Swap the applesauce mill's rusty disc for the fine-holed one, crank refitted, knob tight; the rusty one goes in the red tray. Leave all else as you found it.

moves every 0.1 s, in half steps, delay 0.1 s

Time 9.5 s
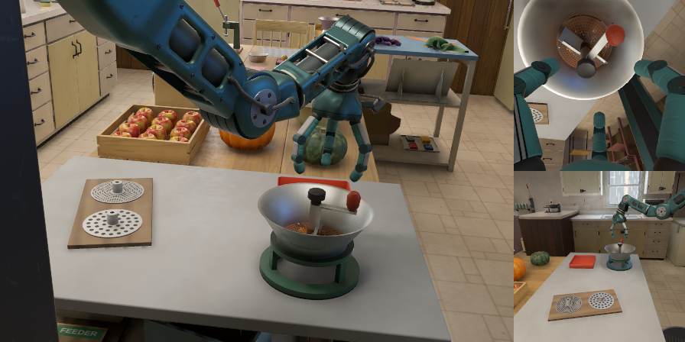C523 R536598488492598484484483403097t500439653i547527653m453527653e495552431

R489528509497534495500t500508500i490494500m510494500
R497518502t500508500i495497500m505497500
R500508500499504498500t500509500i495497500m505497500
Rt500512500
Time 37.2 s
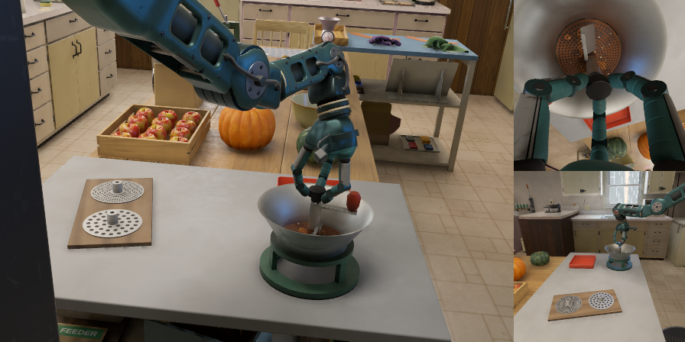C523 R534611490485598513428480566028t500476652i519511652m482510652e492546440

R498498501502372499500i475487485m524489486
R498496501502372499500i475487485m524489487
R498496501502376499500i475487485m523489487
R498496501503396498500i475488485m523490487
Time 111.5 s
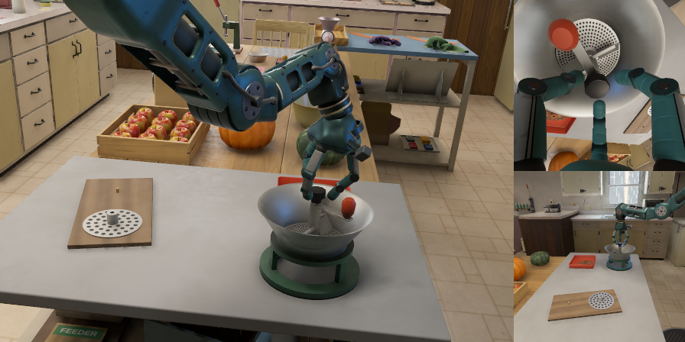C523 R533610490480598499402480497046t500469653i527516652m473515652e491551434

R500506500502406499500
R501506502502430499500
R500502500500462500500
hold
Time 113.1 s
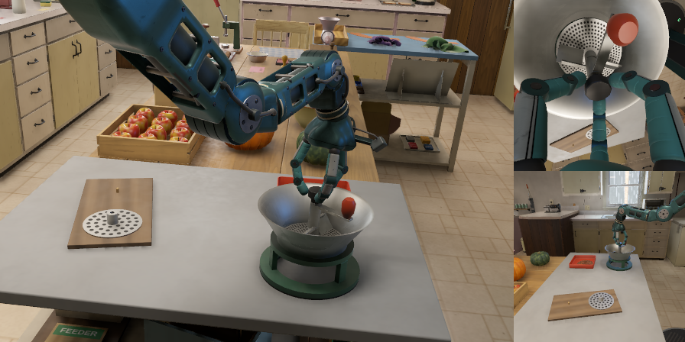C523 R533612490484598489421481442032t500472652i520511653m480511653e491554431

R501500497500586500500t500504499i496497498m506497497
R501500497498610501500t500511496i488493493m515491492
R501500497497624499500t500517493i481489489m523487488
R501500497499628498500t500519492i479488487m525485485
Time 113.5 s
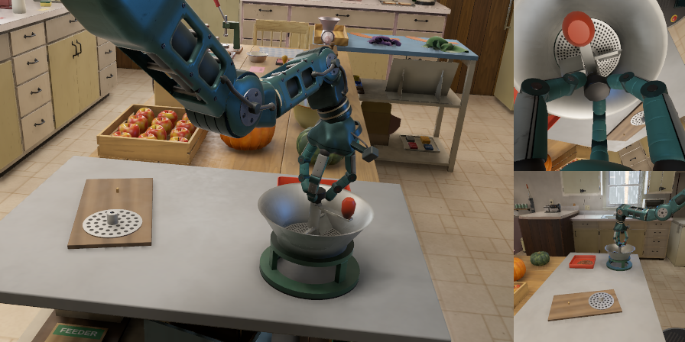C523 R533612490480598499402480496029t500473652i517510652m481511652e491553433

R501498497499628498500
R500498496500628500500
R500498496500628500500
R500498496500628500500
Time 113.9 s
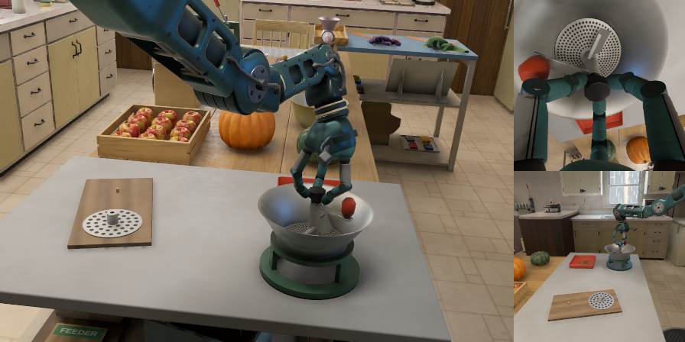C523 R533612490488598515436481574028t500474652i517510651m481511652e493546438

R499498494499628503500
R499498494499628503500
R499498494501628502500
R497498495501628502500
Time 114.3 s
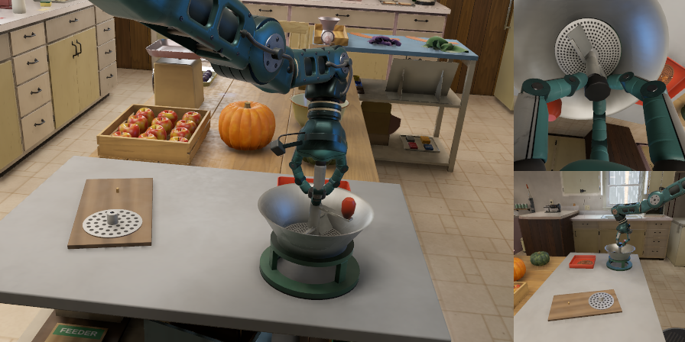C523 R533612490505598519518481597028t500474652i517510651m481511652e498536443

R497498495501628502500
R497498495501628502500
R495498496501628502500
R495498496504628503500
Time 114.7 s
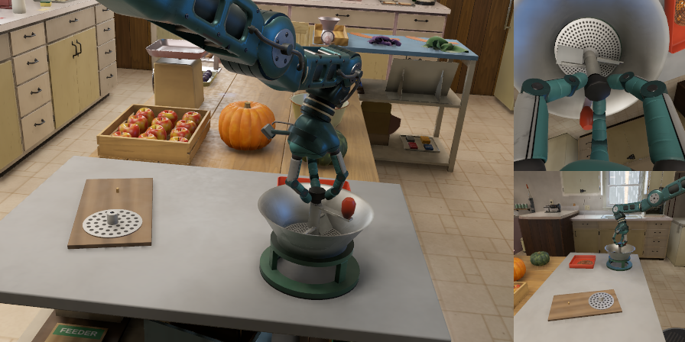C523 R534612490518598508586480546028t500474652i517510652m482511652e501534442

R495500496503628501500m523485486
R496498497503628501500m523485486
R496498497503630501500m523485486
R496500497503628501500m523485486
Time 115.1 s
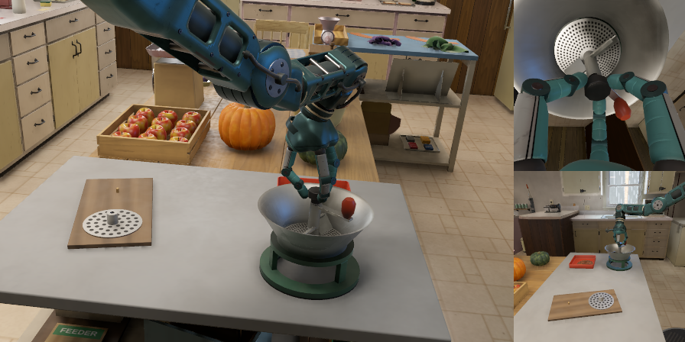C523 R534612490517598489585480452028t500474652i517510652m482510652e499545435

R497500499503628501500m523485486
R497500499502630499500m523485486
R497498499502628499500m523485486
R497498499502624499500m523485486
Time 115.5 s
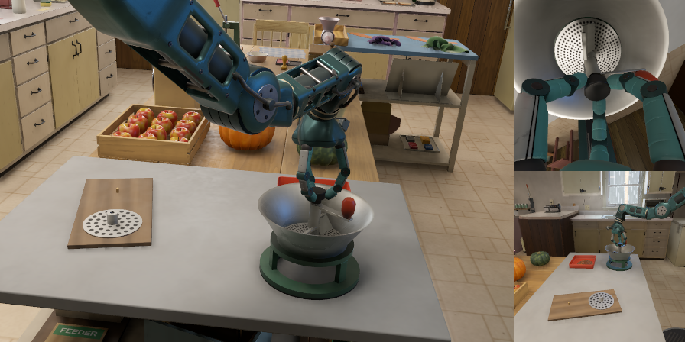C523 R534612489505598480526480405028t500474652i517510651m482510652e496551432

R498500501502604499500m523485486
R498500501501576497500m523485486
R498498501501540497500m523485486
R498498501501516497500m523485486
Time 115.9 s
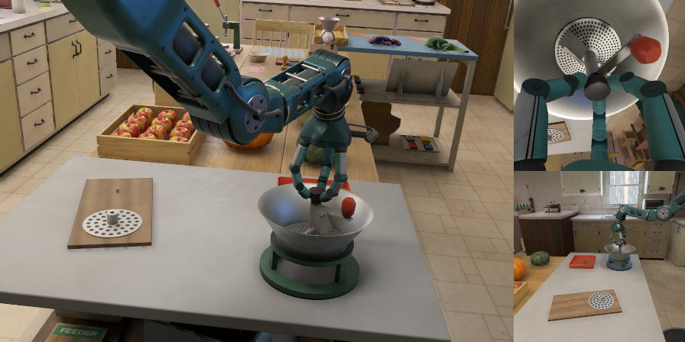C523 R534612489492598482462480409028t500474652i517510651m482510652e493554430

Rm523485486
Rt500516493i482490490m520486488
Rt500513495i486493493m516488491
Rm516488491
R499498503500498500500t500507498i493496497m508494496
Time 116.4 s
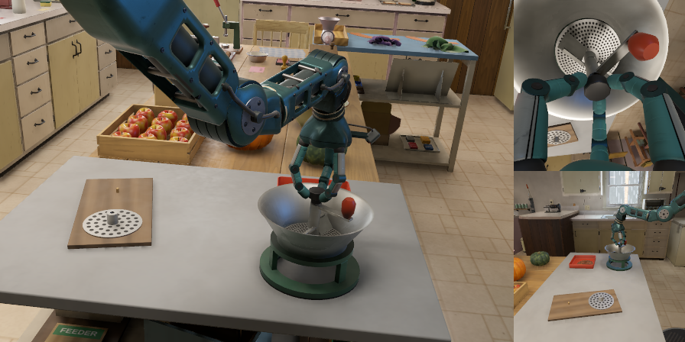C523 R533612489492598482460481411028t500474652i517510652m482510652e492555430

R498496501500496500500t500501500i499500500m501500500
R498496501500492500500t500499500i501500500m499500500
R498496501500488500500t500499499i501500499
R498494501500476500500t500498499i501501499m499501499
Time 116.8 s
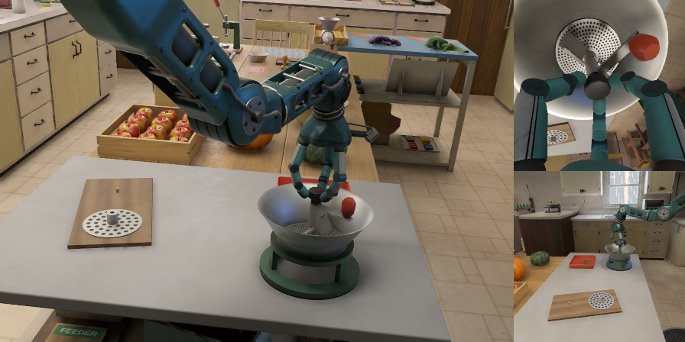C523 R533612489493598482464481409032t500472652i520511652m480511653e492555430

R498492501500458500500i501501499m498501499
R500494500500430500500t500495500i507504500m493504500
R499498498498400501500t500497501i508504500
R497500499498380501500t500500501i505503501
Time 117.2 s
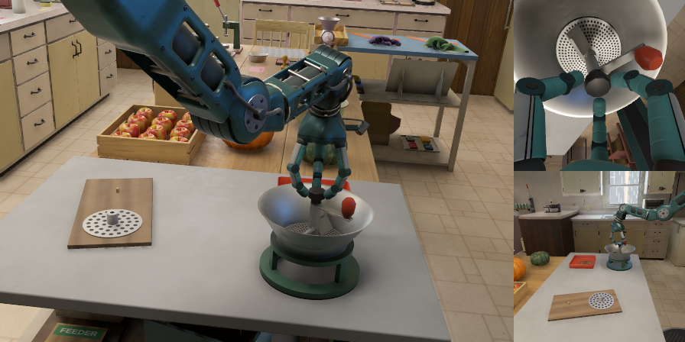C523 R533611489500598481499481402041t500468652i524514652m476514652e493554430

R498502501501374502500
R500500500501372502500
R499500498501372502500
R499500498500372500500
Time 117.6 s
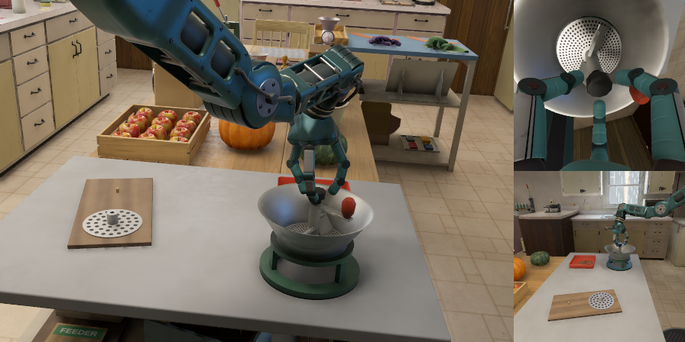C523 R533611489516598489582480446045t500469653i527516653m473515652e498547434

R499500498500374500500
R502498499500372500500
R502498499498372501500
R499498498498374501500
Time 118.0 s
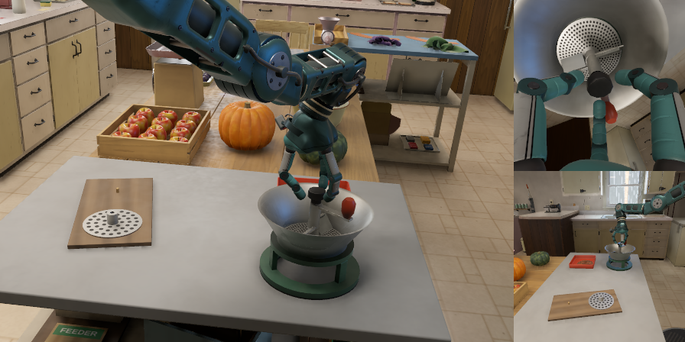C523 R533611489519598504596480520045t500469653i527516653m473515652e500541438

R499500498500372500500
R499500498501372502500
R500500500498374501500
R501498502498374501500
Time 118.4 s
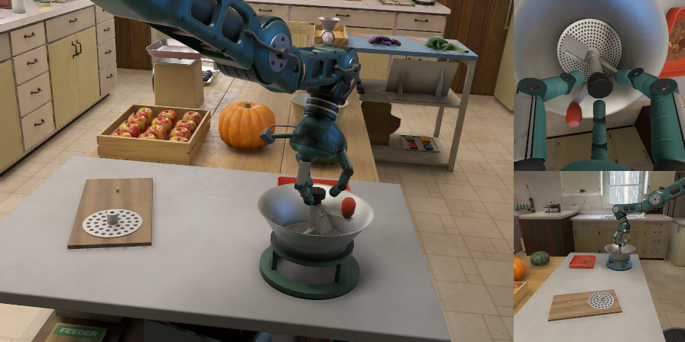C523 R533611489509598518545480587045t500469653i527516653m473515652e500536442

R501500502500372500500
R502500499500372500500
R502500499499372498500
R500500500499372498500
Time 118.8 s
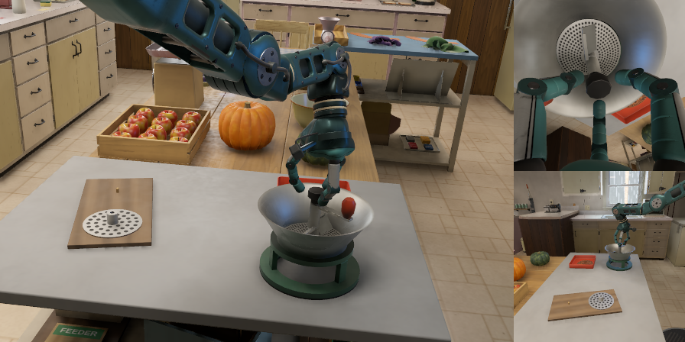C523 R534611490490598517450481584045t500469653i527516653m473515652e495543440

R498502501500372500500
R501500502500374500500
R501500502500374500500
R501502502500374500500
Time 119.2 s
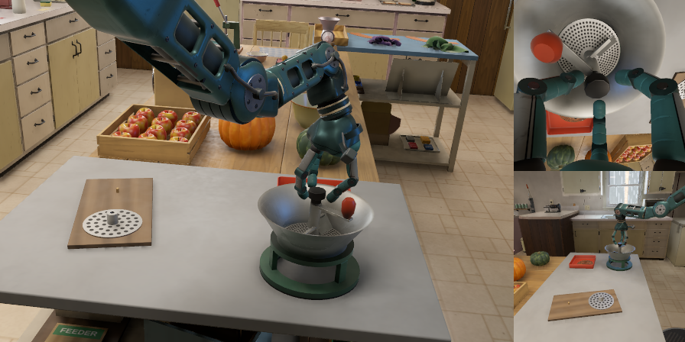C523 R533611490481598505405481524045t500469653i527516653m473515652e492549436

R498506501500374500500
R500506500502386499500
R500506500502410499500
R502504499500442500500
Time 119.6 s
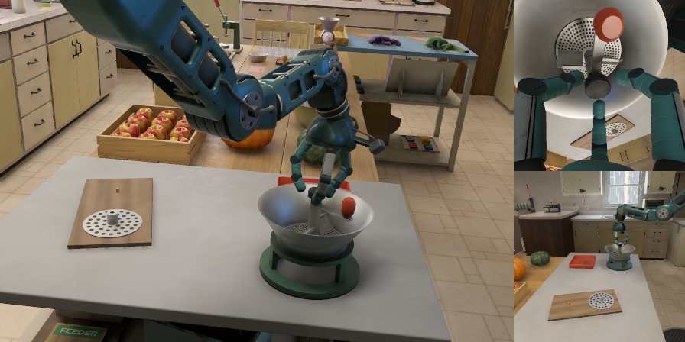C523 R533612490485598488422481441045t500469653i527516653m473515652e491554431

R500502500500472500500
R500500500
hold
hold
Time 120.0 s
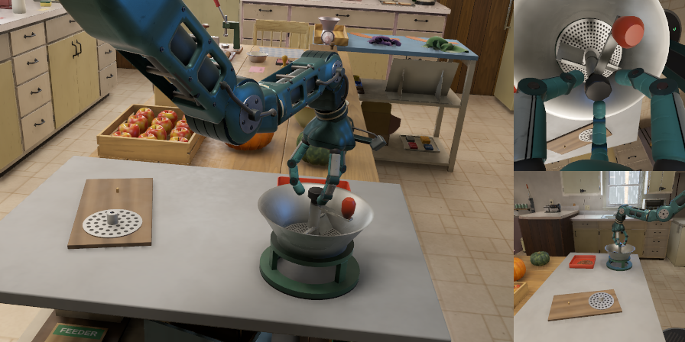C523 R533612490487598487430481431045t500469653i527516653m473515652e491554431

R500498500500504500500t500505500i495497500m504498500
hold
R500500500500506500500t500505500i495497500m504498500
R499500498500506500500t500501500i495497500m504498500
R499500498500506500500i495497500m504498500
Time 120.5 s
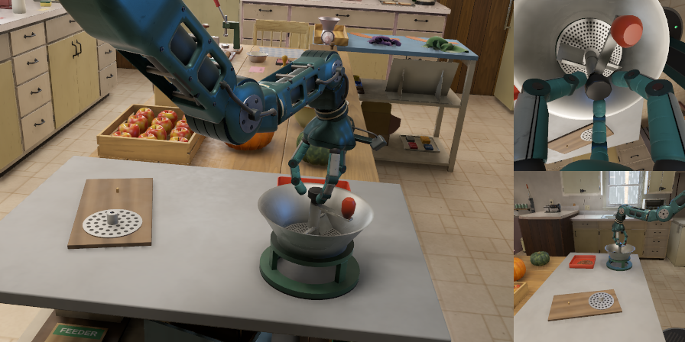C523 R533612490486598487428481433036t500473653i523513653m477513652e491554431

R499500498500512500500t500499500i495497500m504498500
R501500497500530500500i499499500m504497500
R501500497500554500500t500503499i497498498m501499499
R501502497498586501500t500514495i485491492m513492493
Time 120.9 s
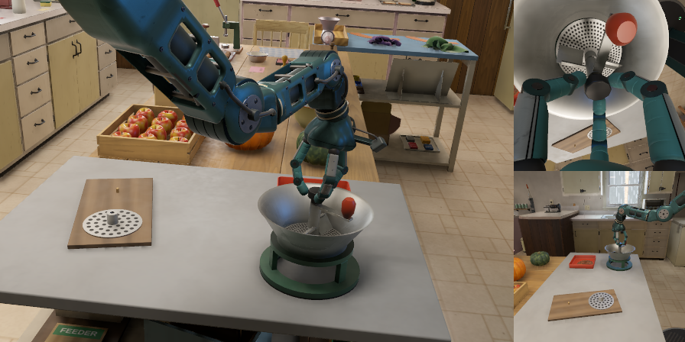C523 R533612490485598489421481442032t500472653i519511653m480511653e491554431

R501502497498612501500t500521491i476486486m523487486
R501500497500624500500t500524488i473484482m527484482
R499500498499628498500t500526487i471483479m530482479
R499500498500628500500t500528485i468481476m533481476
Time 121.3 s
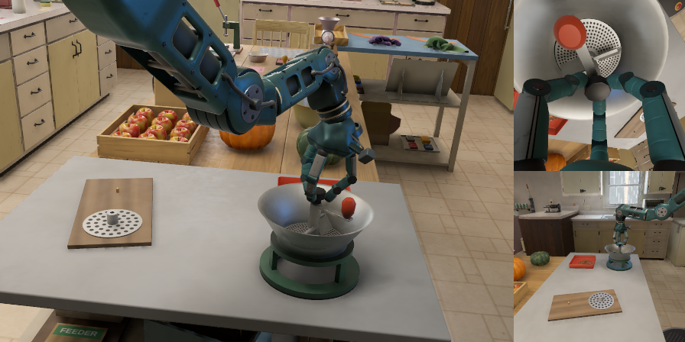C523 R533612490481598504404481518028t500475652i517510652m481511652e492550436

R501498497500628500500t500529484i467481474m534480474
R500498496500628500500i467481475
R500498496500628500500t500529485m534480474
R500498496500626500500
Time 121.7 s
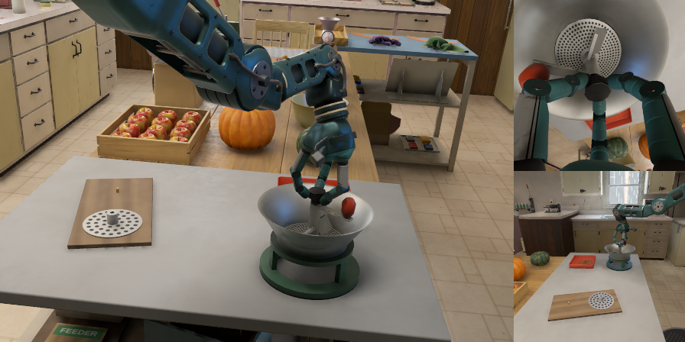C523 R533612490490598516445481581027t500475652i517510652m481511652e494544439

R498498497501628502500
R498498497501628502500
R498498497501628502500
R497498495501628502500
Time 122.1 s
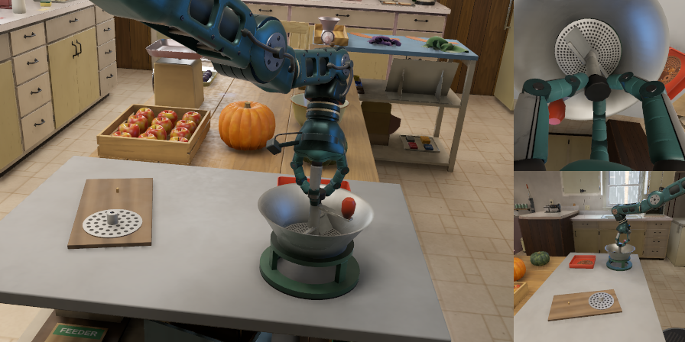C523 R533612490507598518529480594027t500475652i517510652m481511652e499535443

R497498495501628502500
R498498497501628502500
R498498497501628502500
R496498497503630501500
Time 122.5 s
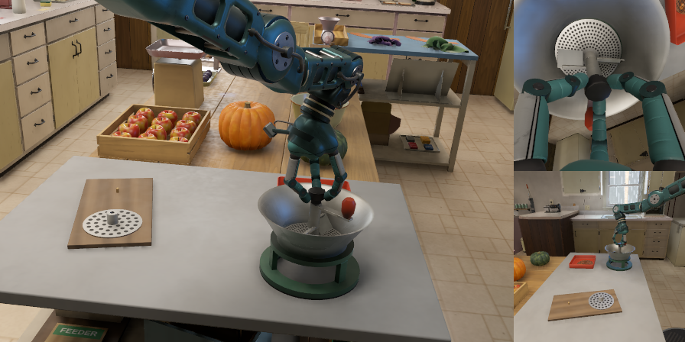C523 R534612490519598504595481526027t500475652i517510652m482511652e501537440

R496498497502628499500
R496498497502630499500
R496500497502630499500
R496498497502630499500
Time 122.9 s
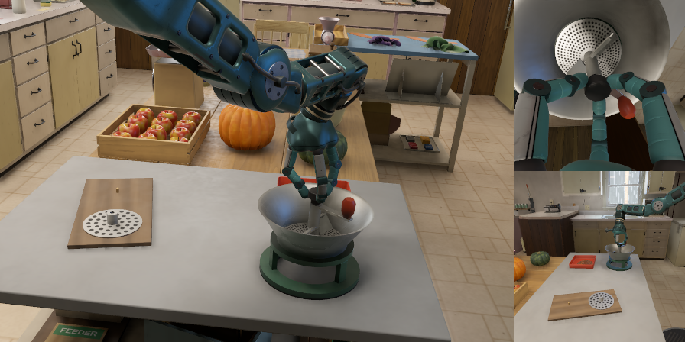C523 R534612490517598489585480452027t500475652i517510652m482511652e499545435

R497498499502628499500
R497500499502628499500
R497498499501624497500
R497498499501602497500
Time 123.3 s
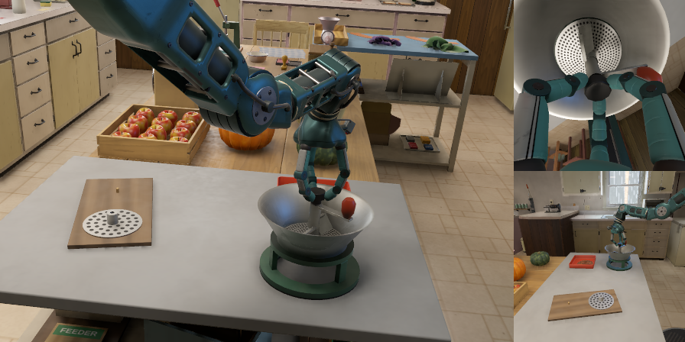C523 R534612490500598480504480402027t500475652i517510652m482511652e494553431

R498498501501576497500
R498498501502542499500
hold
hold
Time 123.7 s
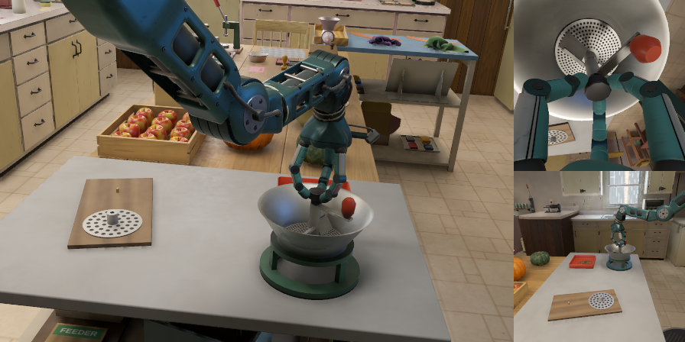C523 R534612489492598482461480410027t500475652i517510652m482511652e493554430

hold
Rt500515494i481489490m519489490
R498496501500494500500t500499500i499500500m501500500
R498494501500490500500i501500500m499500500
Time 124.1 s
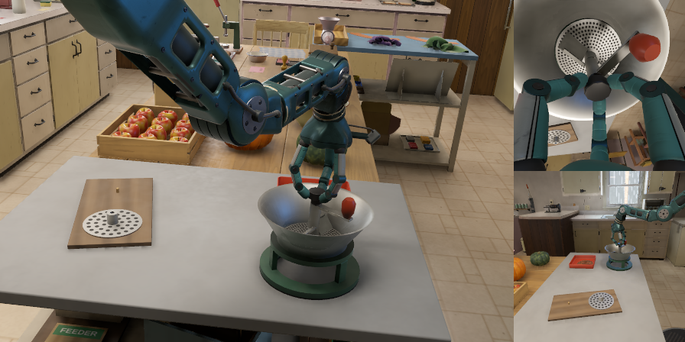C523 R534612489492598482460481410028t500474652i517510652m481511652e492554430

R498494501500484500500t500499500m499501500
R498494501502466499500t500499499i501500499m499501499
R498492501502444499500t500499499i501501499m498501499
R497494499500414500500t500495500i508505499m494504500
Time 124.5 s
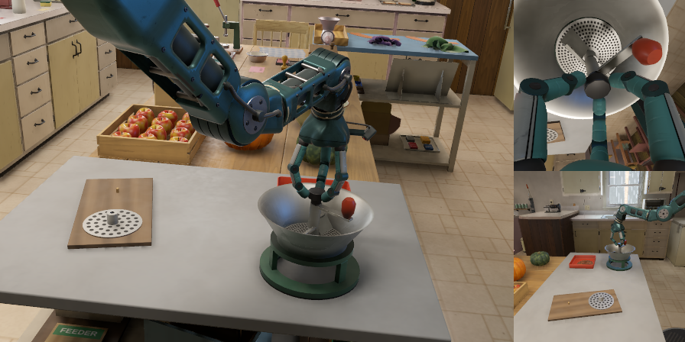C523 R533612489495598481477481405033t500471652i520511653m480512652e493554430

R498498501500388500500i509505500
R498502501500376500500t500497501i506504501
R500500500500374500500t500501500i502501500
R500498500500372500500t500502500m499501500
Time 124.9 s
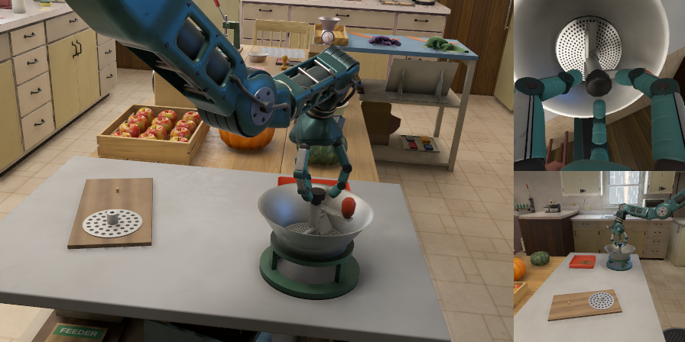C523 R533611489512598484559480422046t500467652i528516653m474515652e496550432

R499500498501372502500
R499500498499372503500
R501500497498374501500
R500498500500374500500
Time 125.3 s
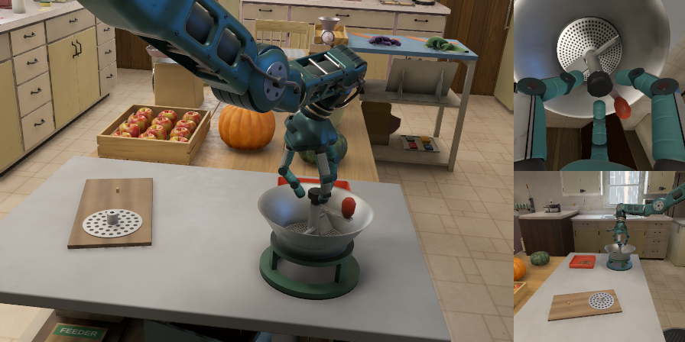C523 R533611489519598497597481487046t500469652i527516652m473515652e499544436

R500500500500372500500
R500498500500372500500
R499498498498372501500
R499500498498374501500
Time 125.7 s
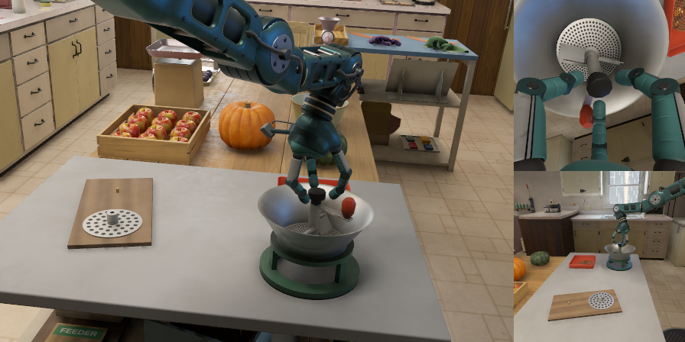C523 R533611489513598515563480575046t500469652i527516652m473515652e500535442

R500500500500372500500
R501500502500372500500
R502500499500372500500
R503500501500372500500
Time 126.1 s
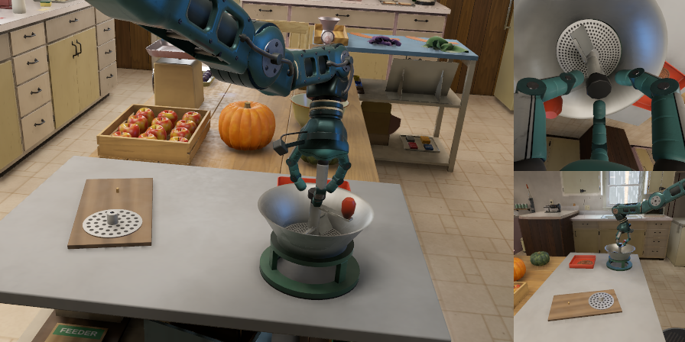C523 R533611490498598520492480598046t500469652i527516652m473515652e498538442

R500502500500372500500
R501500502499372498500
R500500500499374498500
R498500501500372500500
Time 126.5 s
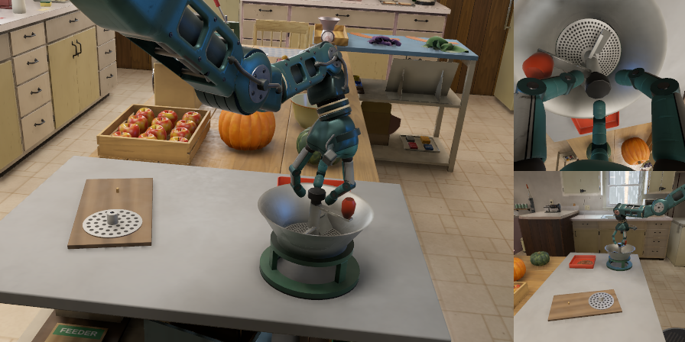C523 R533611490483598509413481545046t500469652i527516652m473515652e493548437

R498500501500372500500
R500504500500374500500
R501506502500378500500
R501506502502398499500
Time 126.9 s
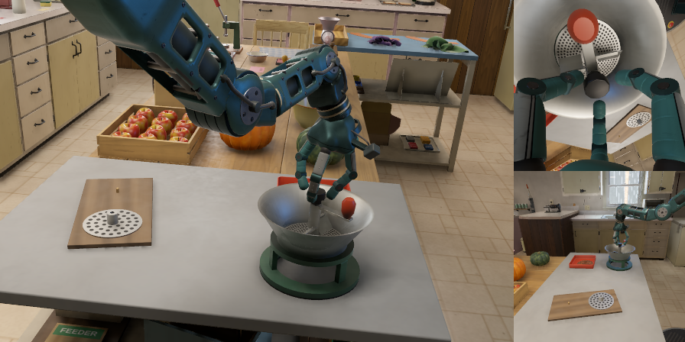C523 R533612490482598492410480461046t500469652i527516652m473515652e491553433

R500504500502424499500
R501504497500460500500
R502502499500486500500
R500500500500498500500
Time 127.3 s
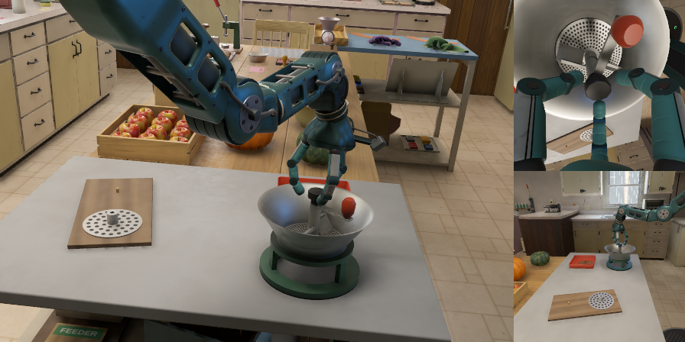C523 R533612490486598487429481432046t500469652i527516652m473515652e491554431

hold
Rt500502500i498499500m502499500
R500500500500502500500t500504500i497498500m504498500
R500500500500504500500t500504500
R500500500500506500500t500504500i497498500m504498500
R499500498500506500500t500504500i497498500m504498500
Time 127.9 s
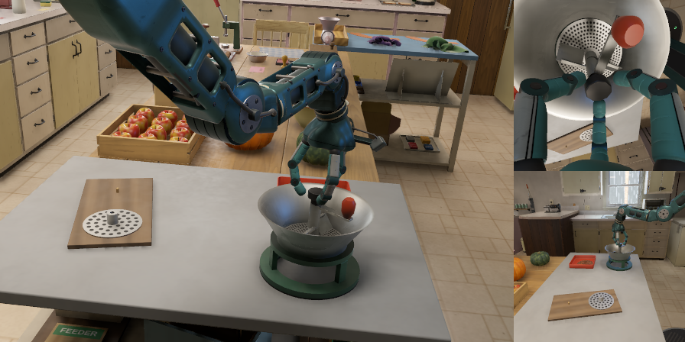C523 R533612490486598487429481433039t500472652i525514652m476514652e491554431

R499500498500506500500t500499500i497498500m504498500
R499500498500512500500i497498500m504498500
R501502497498528501500i497498501m504498501
R502504499498544501500i497498500m499500500
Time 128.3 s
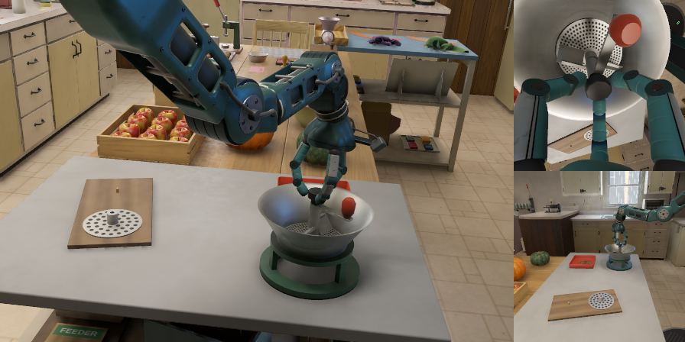C523 R533612490486598488425481437034t500472653i521512652m480512652e491555431

R502506499499552503500i496498500
R502508499499554503500i495497500
R502506499498554501500t500505498i493496497m509495497
R502502499500554500500t500513495i485491491m518489491
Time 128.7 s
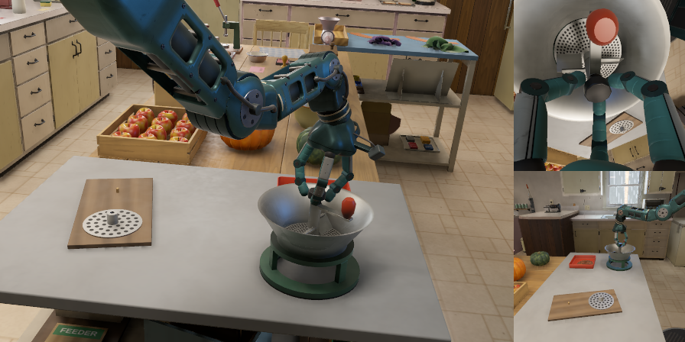C523 R533613489480598494407479470032t500472652i518510653m479512653e492552433

R500500500500554500500t500519492i478487485m526485485
R503500501499554498500t500521491i474485483m529483482
R503498501499554498500t500523489i472484480m532482479
R503498498500554500500t500520491i475486484m528484483
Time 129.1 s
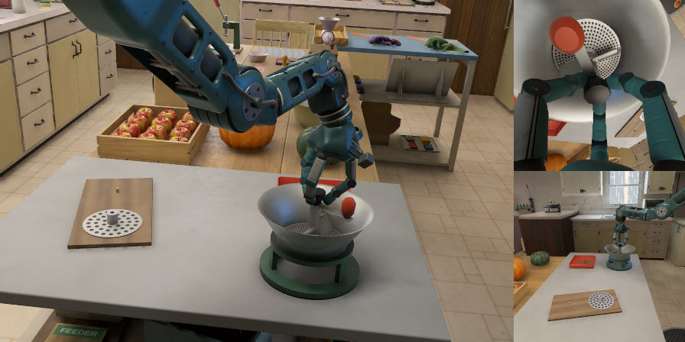C523 R533614489479598500402479502027t500475651i516510651m481511652e492551434

R503498498500554500500t500522489i472484481m531482479
R503498498499554498500t500525486i470482477m534480475
R503498498499554498500t500526486i468482476m536480474
R503498498499554498500
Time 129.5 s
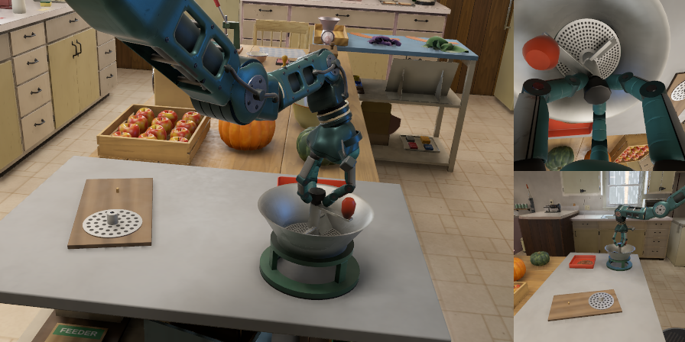C523 R533614490481598508410479538027t500475651i516509651m481511652e493549436

R504498495500554500500
R504498495500554500500
R504498495498554501500
R504498495497554499500
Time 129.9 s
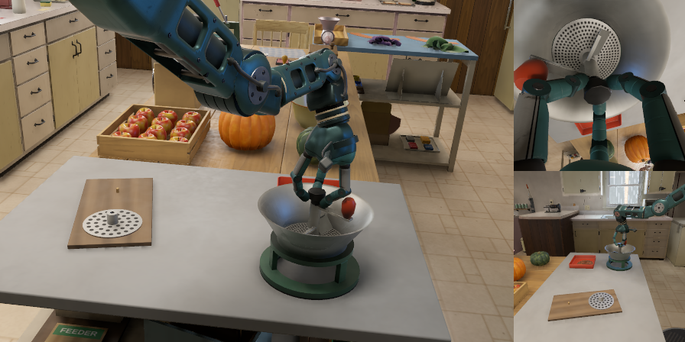C523 R533614490485598516431478569026t500476651i516509651m481511652e494546438

R503498494497554499500
R503498494497554499500
R503498494498556501500
R502498492498556501500
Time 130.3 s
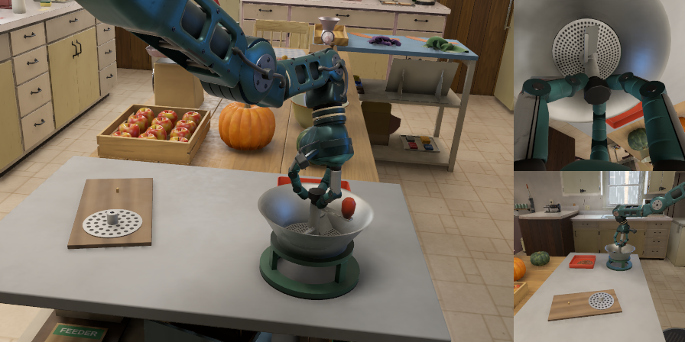C523 R533614490492598520461479590026t500476651i516509651m481511652e495542440

R502498492498556501500
R501498493498554501500
R500498491498554501500
R500498491498554501500
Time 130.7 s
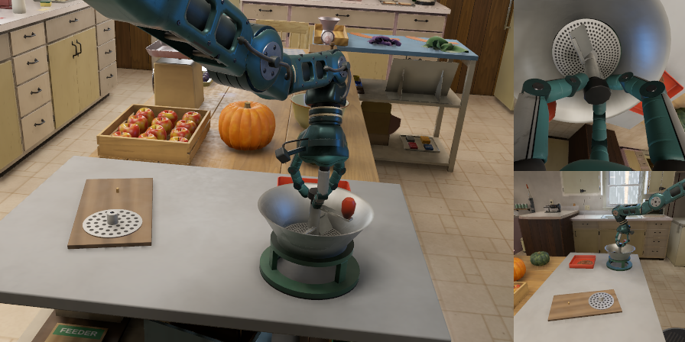C523 R533614491501598521503479598026t500476651i516509651m481511652e498538442

R500498491498556501500
R500498491498556501500m536480473
R500498491499554503500
R497498490499554503500
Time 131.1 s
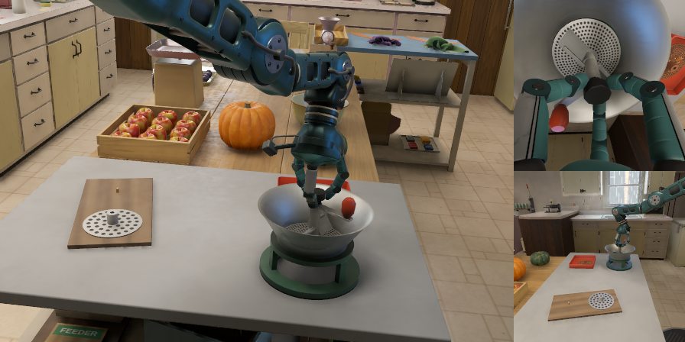C523 R533614491509598520535478591026t500476651i516509651m481511652e499536442

R497498490499554503500
R497498490499556503500
R497498490499556503500i468483477m536481473
R495498491499556503500i468483477m536481473
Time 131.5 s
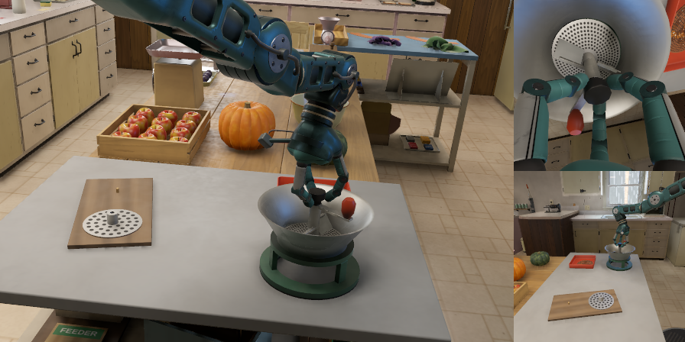C523 R534614491515598516566478572026t500476651i516509651m481511652e500536441

R495498491499554503500i468483477m536481473
R495498491499554503500i468483477m536481473
R493498492499554503500i468483477m536481473
R493498492499554503500i468483477m536481473
